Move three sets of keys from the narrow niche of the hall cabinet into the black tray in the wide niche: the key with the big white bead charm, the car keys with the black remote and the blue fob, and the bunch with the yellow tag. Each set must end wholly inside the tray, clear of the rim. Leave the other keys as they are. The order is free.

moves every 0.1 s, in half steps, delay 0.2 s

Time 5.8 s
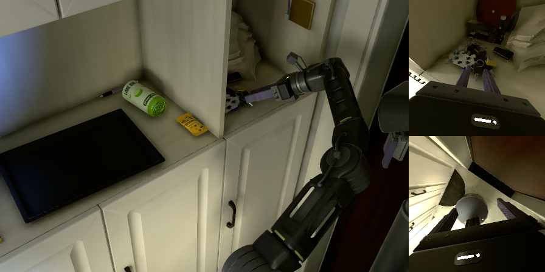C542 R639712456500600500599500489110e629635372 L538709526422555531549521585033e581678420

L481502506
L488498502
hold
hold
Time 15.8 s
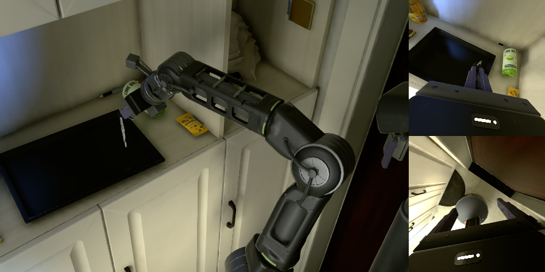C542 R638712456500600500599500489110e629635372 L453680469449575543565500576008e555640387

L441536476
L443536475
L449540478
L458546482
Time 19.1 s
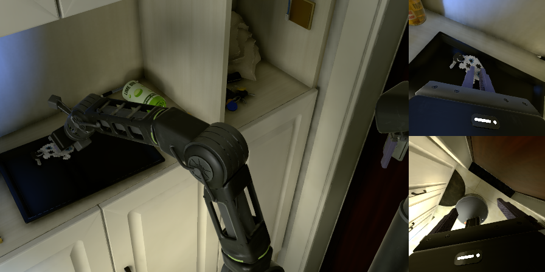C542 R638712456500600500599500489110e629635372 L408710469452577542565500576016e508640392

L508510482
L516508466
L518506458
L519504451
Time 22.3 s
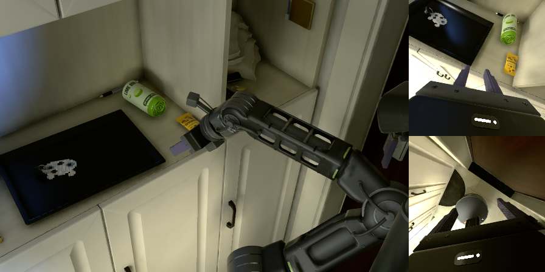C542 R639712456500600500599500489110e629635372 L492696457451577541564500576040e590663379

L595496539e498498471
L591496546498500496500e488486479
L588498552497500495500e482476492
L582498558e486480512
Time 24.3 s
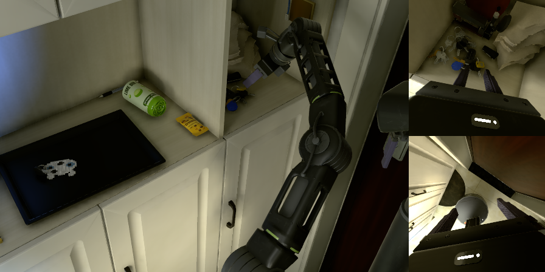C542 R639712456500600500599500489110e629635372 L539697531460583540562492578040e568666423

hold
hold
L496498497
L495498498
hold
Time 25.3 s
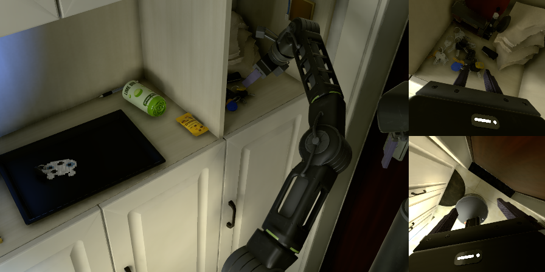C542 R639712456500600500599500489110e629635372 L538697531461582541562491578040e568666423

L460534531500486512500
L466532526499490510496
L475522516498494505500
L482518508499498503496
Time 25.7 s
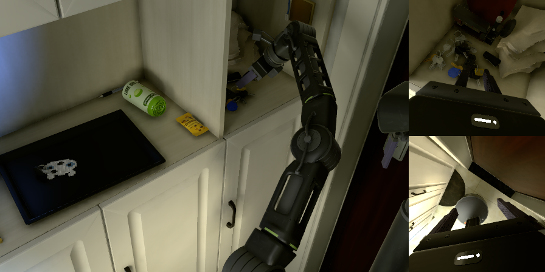C542 R639712456500600500599500489110e629635372 L532703537452580537556496582036e565673431

L485518506498500501500
L489516506497500499496
L489512506497500499500
L492506502
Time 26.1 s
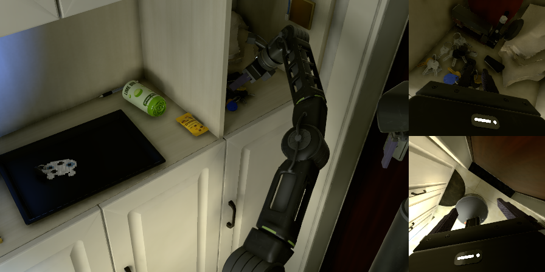C542 R639712456500600500599500489110e629635372 L528708540449579534554499584029e561677435

hold
L500498496
hold
hold
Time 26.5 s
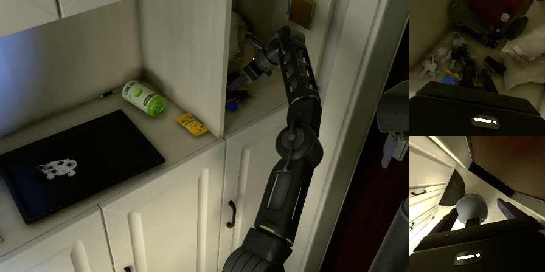C542 R639712456500600500599500489110e629635372 L526710541449580533554500584025e559678437

L499500498500500500496
hold
hold
hold
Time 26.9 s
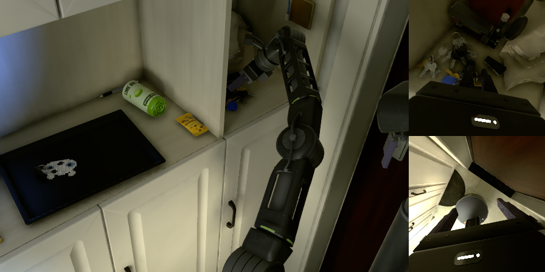C542 R639712456500600500599500489110e629635372 L527710541449580533554500584025e559678437

L498498496500500500496
hold
L498498496500500500496
hold
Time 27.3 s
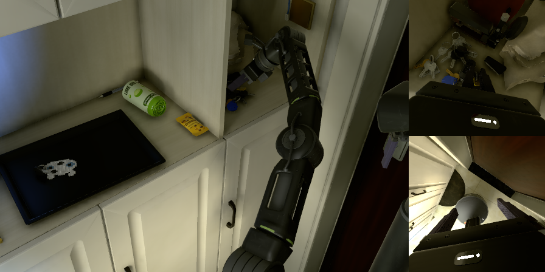C542 R639712456500600500599500489110e629635372 L527710541449580533554500584017e559678437

L501498497500500500497
hold
L498498496500500500497
L498498496
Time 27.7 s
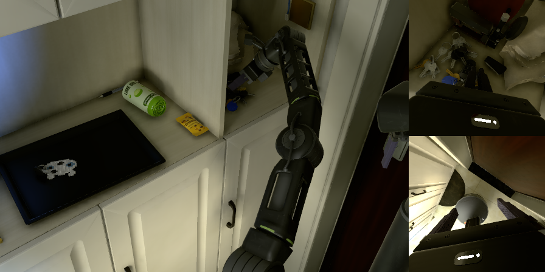C542 R639712456500600500599500489110e629635372 L527710541449580533554500584009e559678437

L499500498500500500497
hold
L502500499
L507498505503504501500
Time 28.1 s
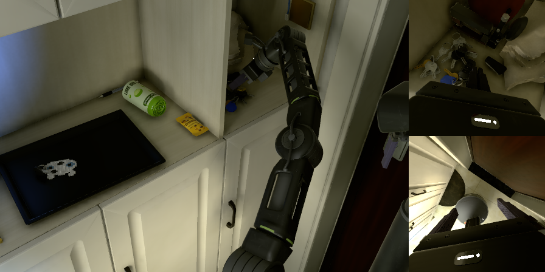C542 R639712456500600500599500489110e629635372 L526710541449580532554500584003e558678437

L515494515504508503500
L521492521505512504506
L521488521506512506500
L523474513507512508500
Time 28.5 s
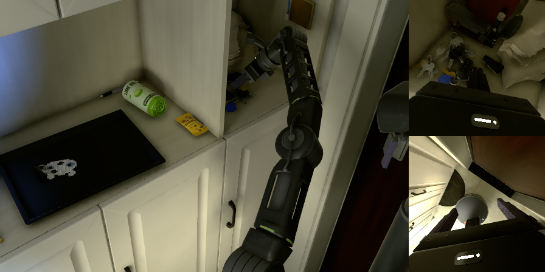C542 R639712456500600500599500489110e629635372 L528709543449579535557500582002e558679438

L523462505507510508500
L526454490507508508500
L528452476507504508500
L535450456506502506500
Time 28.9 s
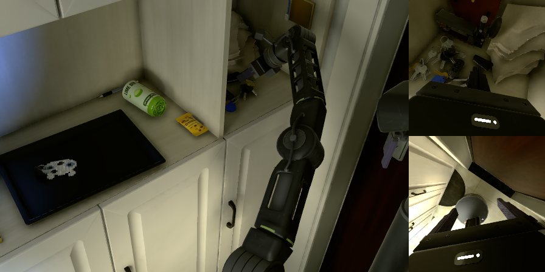C542 R639712456500600500599500489110e629635372 L534704546449575543564500577002e560679437

L538450440
L539450435501500502500e548478446
L534454438501498502500
L529466452501498502500
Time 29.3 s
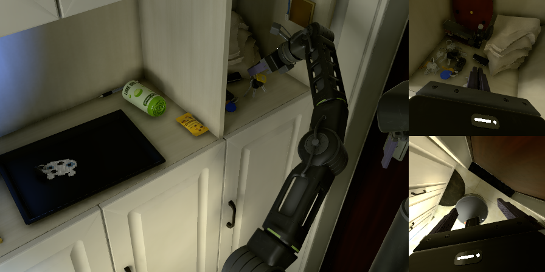C542 R639712456500600500599500489110e629635372 L541694538447571547566499575003e571672426

L517476468
L506488483
hold
hold
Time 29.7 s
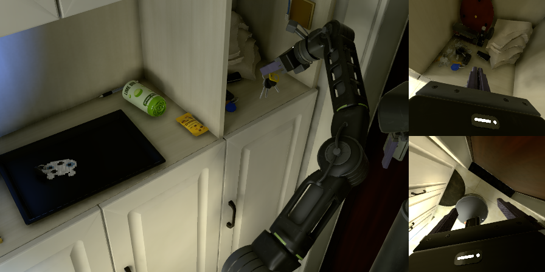C542 R639712456500600500599500489110e629635372 L548686528446570547565500576003e577669417

hold
hold
hold
hold
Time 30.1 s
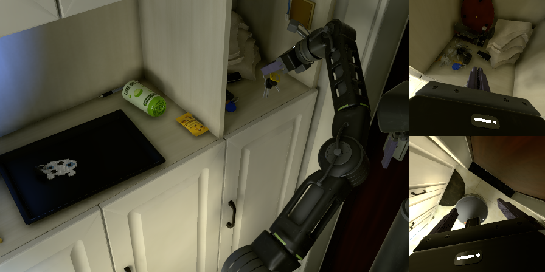C542 R639712456500600500599500489110e629635372 L548686527446570547565500576003e578669417

hold
hold
hold
hold
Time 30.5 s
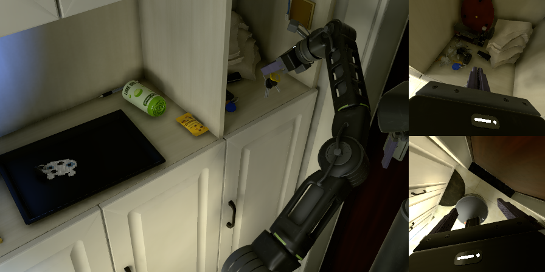C542 R639712456500600500599500489110e629635372 L548686527446570547565500576003e578669417

hold
hold
Le506512506
hold
L499498489e511510496
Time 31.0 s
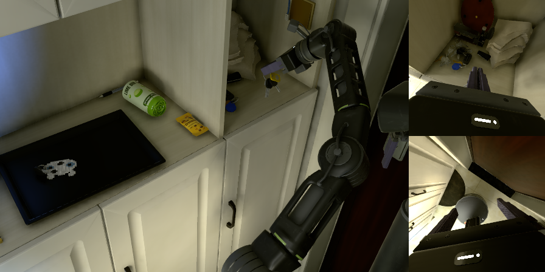C542 R639712456500600500599500489110e629635372 L548686527446570547565500576003e578669417

L496498472e519496472
L495496446e527480442
L494494419500502500500e538476415
L492496402497502499500e536480405
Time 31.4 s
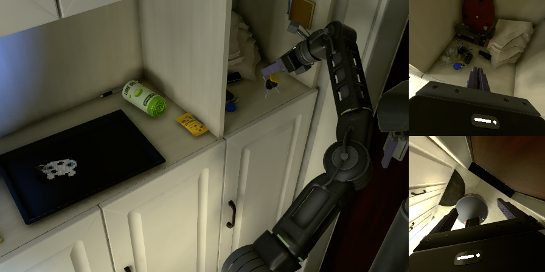C542 R639712456500600500599500489110e629635372 L548686525446570547565500576003e581670414

L488496395e529484404
L477496396497500499500e519486405
L465496398496500497500e510486410
L449498403496500497500
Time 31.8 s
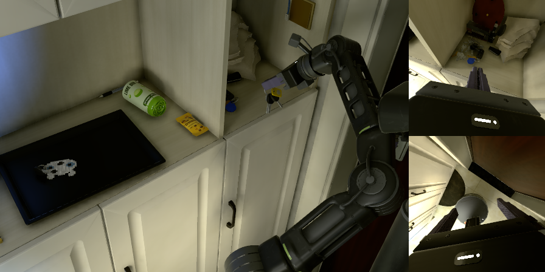C542 R639712456500600500599500489110e629635372 L547685505447570548567499574003e589665393

L436498412496500497500
L424498421
L417498427496500500500e490492457
L411500435496500500500e506508481
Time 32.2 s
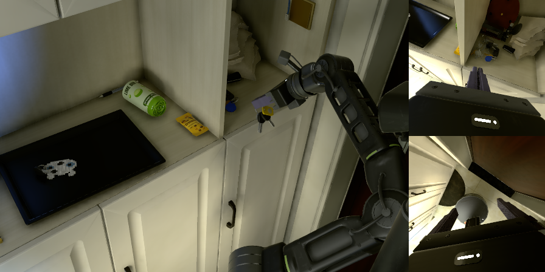C542 R639712456500600500599500489110e629635372 L537685484450572548568499573003e589661373

L408500441496500497500e508508498
L403500453e494492506
L397500463499500498500e483480514
L394502474497500499500e471470523
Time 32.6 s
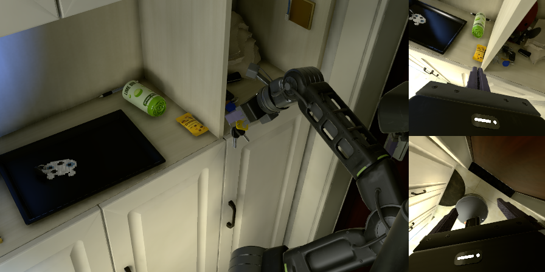C542 R639712456500600500599500489110e629635372 L518685470451574546569500573003e588661367

L394502485497500499500e455458527
L392502495497500499500e444452531
L395504503499502498500e438452537
L395504508499502498500e432454538
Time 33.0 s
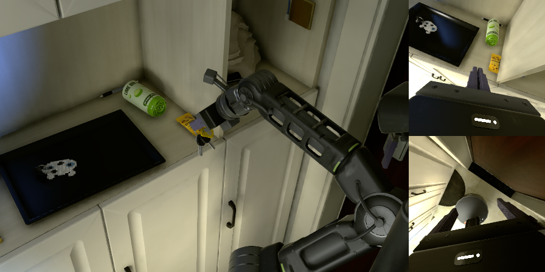C542 R639712456500600500599500489110e629635372 L495686464453576545569500572003e581653371

L393502509e426460541
L393502509500500500500e427468545
L393502509499500498500
L396504510
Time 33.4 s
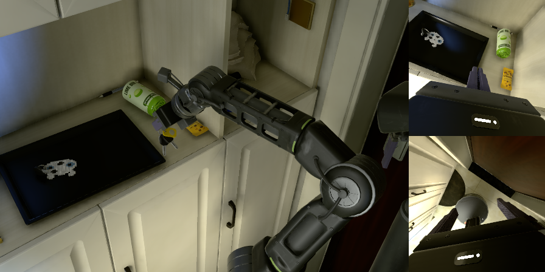C542 R639712456500600500599500489110e629635372 L471687466455577544570500571003e565643380

L398508510500502500500
L411520517500502500500
L429540525
L446546534
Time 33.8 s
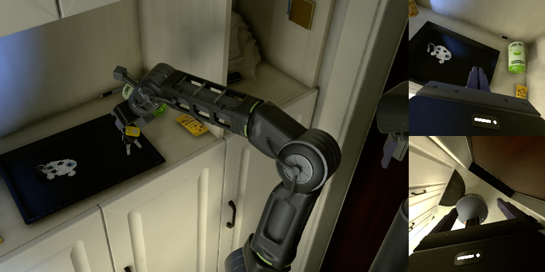C542 R638712456500600500599500489110e629635372 L448689468456579544570500571003e546637388

L452542538
L460558531
L465564524
L480544518
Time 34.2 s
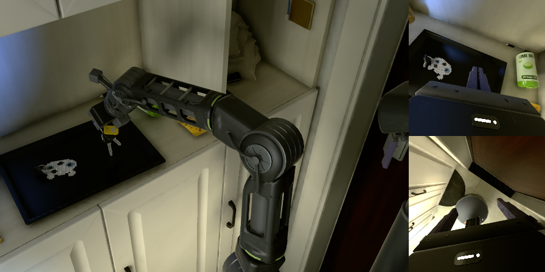C542 R639712456500600500599500489110e629635372 L434696475456578544571500571003e531637394

L493532508
L500518504500500500517
L503506501500500500500
hold
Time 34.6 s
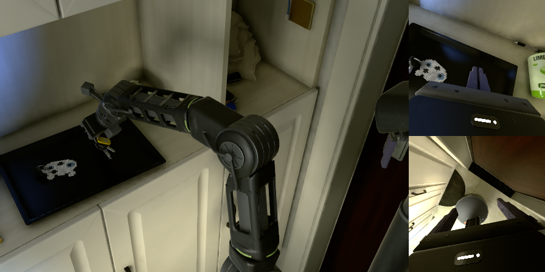C542 R638712456500600500599500489110e629635372 L428708479456579543571500571003e522638397

hold
hold
hold
hold
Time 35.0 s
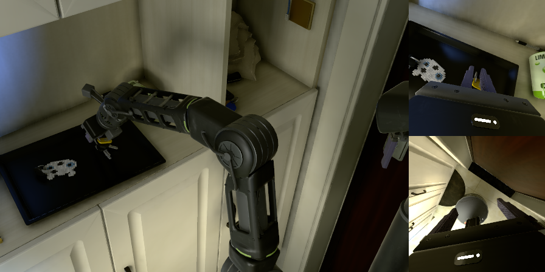C542 R638712456500600500599500489110e629635372 L428709479456579543571500571020e522638397

hold
hold
hold
L504496495
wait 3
L507484492504500503500
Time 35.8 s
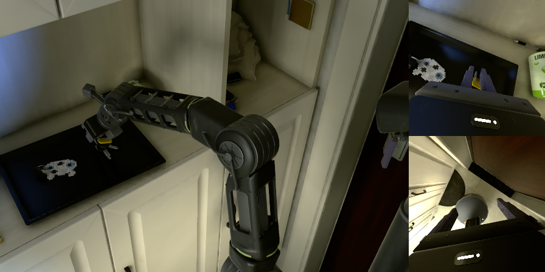C542 R638712456500600500599500489110e629635372 L429709479456579543570500571020e523638397

L515468485505500504524
L531456478505500504500
L549452473505500504500
L573464471
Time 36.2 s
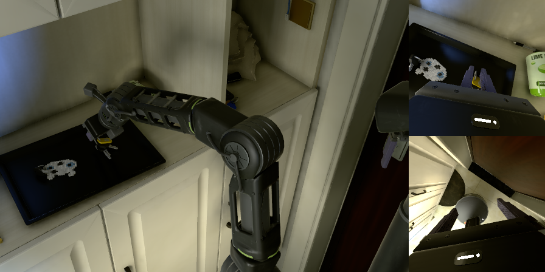C542 R638712456500600500599500489110e629635372 L430706478455577545571500571020e526637395

L592482472499500498500
L602494474495502496500
L604500477495502496500
L604500477495502496500
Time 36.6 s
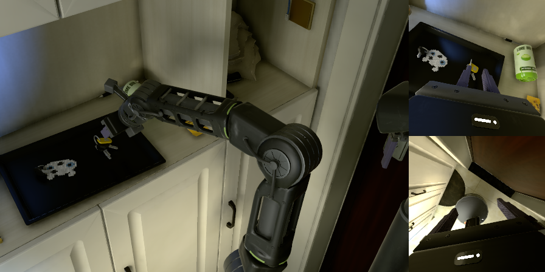C542 R638712456500600500599500489110e629635372 L445698472454575547571499571036e543637389

L606500476493500495500
L605500474493500495500
L606502476494502494500e564530458
L606502476494502494500e557532455
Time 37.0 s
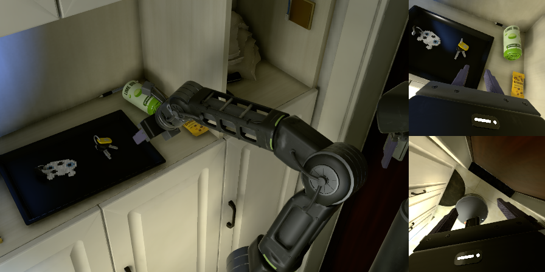C542 R638712456500600500599500489110e629635372 L468698468456578545571500570044e562642382

L605502479493502495500
L605502488493502495500
L605502497493502492500e548540483
L604500511493502492500e541538496
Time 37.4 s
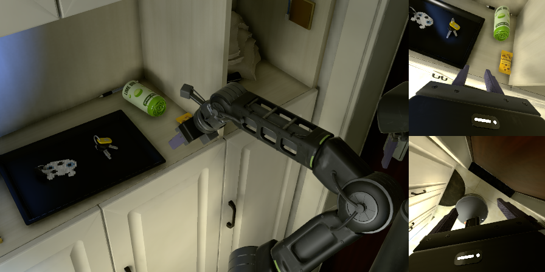C542 R639712456500600500599500489110e629635372 L491698463459581543572500569044e576649372

L600502525493502495500
L596502538493502495500
L592502550494504494500
L586502560494504494500e498496533
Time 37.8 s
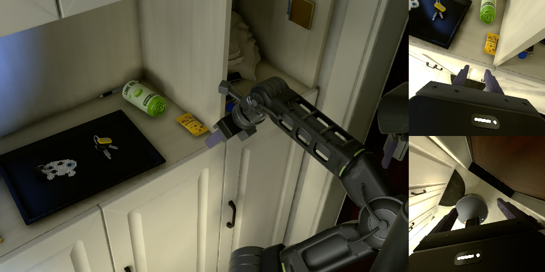C542 R639712456500600500599500489110e629635372 L514698466463584540573500568044e585658370

L578502567494504494500e483482539
L564502579496504493500e473476554
L547502589497504495500
L516504596497504495500
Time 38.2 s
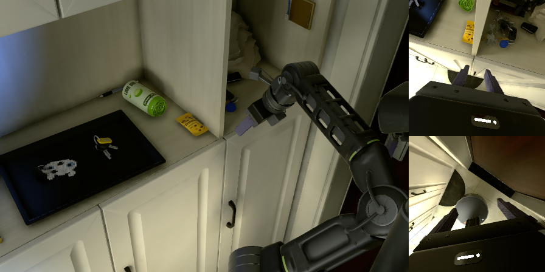C542 R639712456500600500599500489110e629635372 L534698479466587537575501566044e585658377

L491506601e456490598
L473506600498502496500e443490595
L465504597500504496500e442500598
L460502593500504496500e443512595
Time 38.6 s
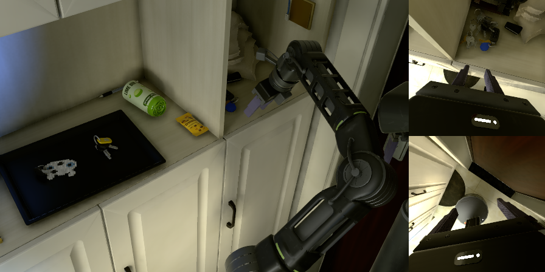C542 R639712456500600500599500489110e629635372 L539699500469588535576501565044e578656395

L464504584e435514586
L472504566e443514563
L480500543502502499500e462514544
L490498519
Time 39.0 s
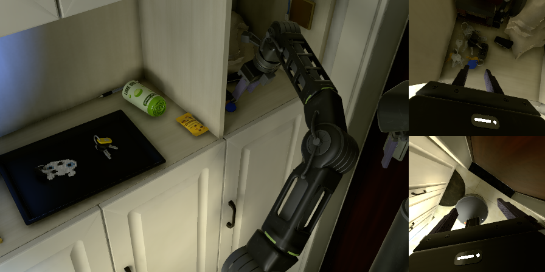C542 R639712456500600500599500489110e629635372 L531700520471590533577501564044e565658416

L496498505
hold
hold
hold
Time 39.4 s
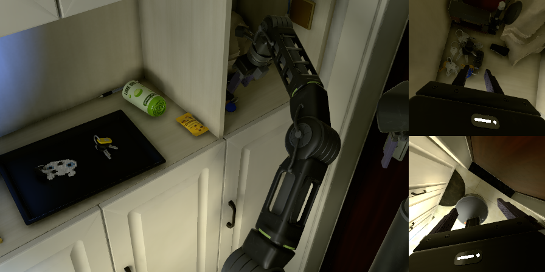C542 R639712456500600500599500489110e629635372 L529700526472590534578501563044e560659422

hold
L497500499
hold
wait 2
L496508505498500496495
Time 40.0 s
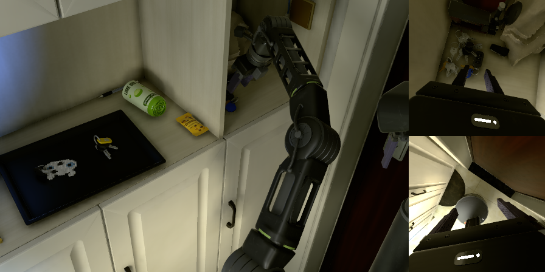C542 R639712456500600500599500489110e629635372 L528700526472590534578500563044e560659422

L489522513494502494500
L479534521492504490500e456512536
L477542524491504489500e448518542
L481536520492504490500e456520536
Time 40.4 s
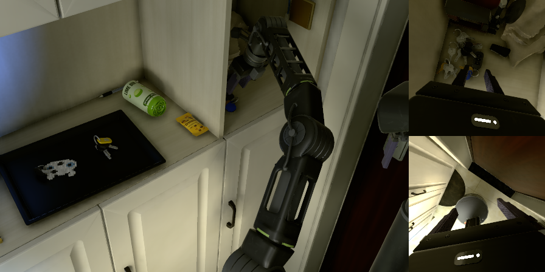C542 R639712456500600500599500489110e629635372 L527704529475591532578500562044e558661425

L491530512494504494500e468516525
L495522507496502497500e480514518
L496520505497500499500
L495520503497500499500
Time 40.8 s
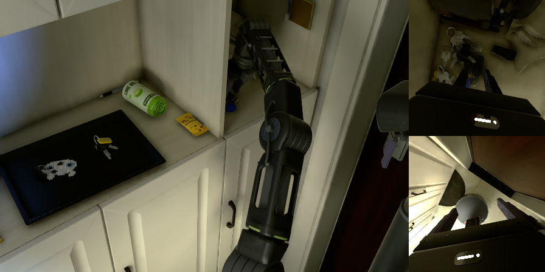C542 R638712456500600500599500489110e629635372 L523712533481594527580499560039e548664432

L496516502
L498508501
L497504499500500500500
hold
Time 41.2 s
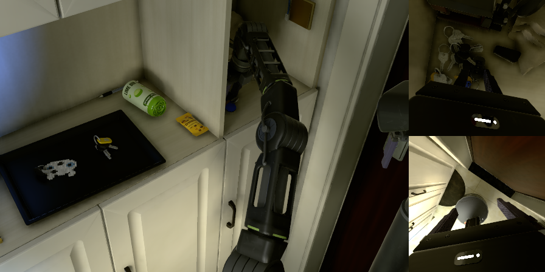C542 R639712456500600500599500489110e629635372 L523715534481595525580500560039e547667434

hold
L497504499500500500495
hold
hold
hold
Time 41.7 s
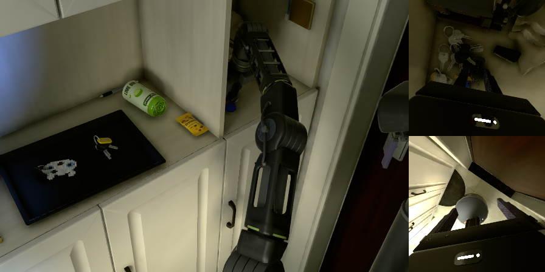C542 R639712456500600500599500489110e629635372 L523715534481595525580500560039e546667435

hold
L500504500500500500495
hold
L500504500500500500495
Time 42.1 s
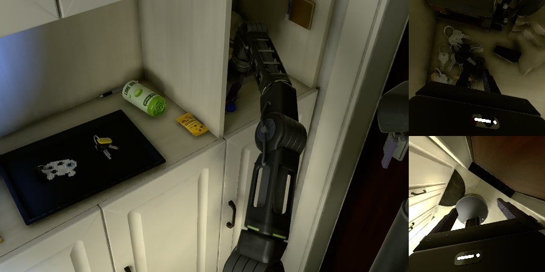C542 R639712456500600500599500489110e629635372 L523715534481595525580500560034e546667435

hold
hold
hold
L507502501503500501500
L517498502504502503500
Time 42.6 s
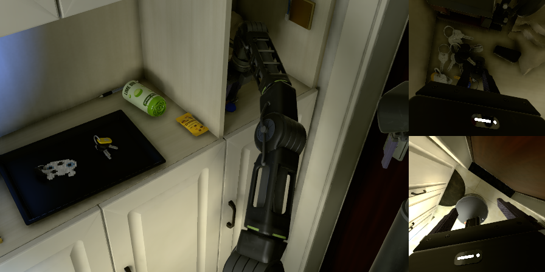C542 R639712456500600500599500489110e629635372 L523715534481595525580500560031e546668435

L524492503504502503500
L522484499506502503500
L519470494507502505500
L517458489508500507500
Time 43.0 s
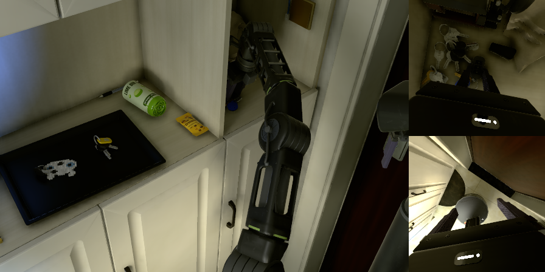C542 R639712456500600500599500489110e629635372 L526714535480594527580500559031e548667434

L516454484508498507500
L518452479508498507495
L517456477507498505500
L509474484505498504500
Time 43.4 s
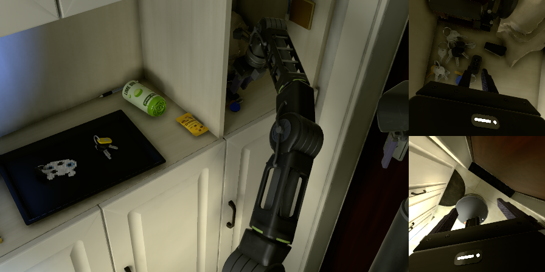C542 R639712456500600500599500489110e629635372 L530705533475591533580500560027e553663429

hold
L499502498500500500495
L497500499
L499498498500500500495
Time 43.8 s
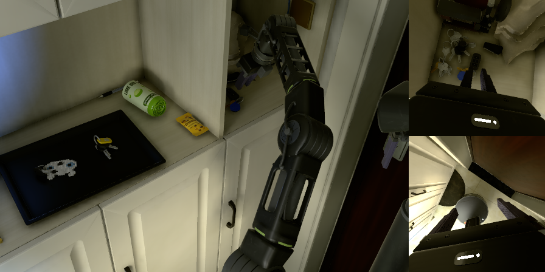C542 R639712456500600500599500489110e629635372 L532701530473589535580500560017e556659424

hold
L499498498500500500497
hold
L501498497500500500497
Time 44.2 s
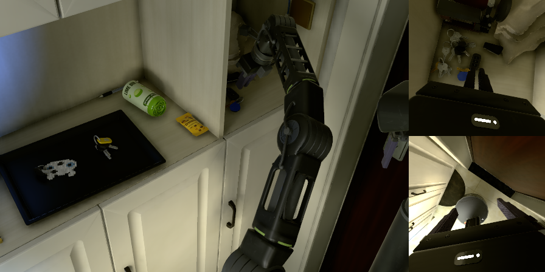C542 R639712456500600500599500489110e629635372 L532701530473590535580500560007e556659424

hold
hold
hold
hold
hold
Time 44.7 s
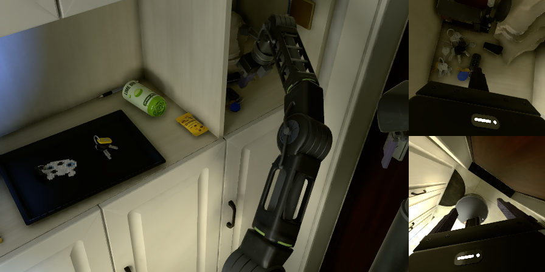C542 R639712456500600500599500489110e629635372 L532701531473590535580500560000e556659424

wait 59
L500500496497504504513
L500502496495510507500
L502504495491516512500
L502504492488520516500
L504506491486522519500
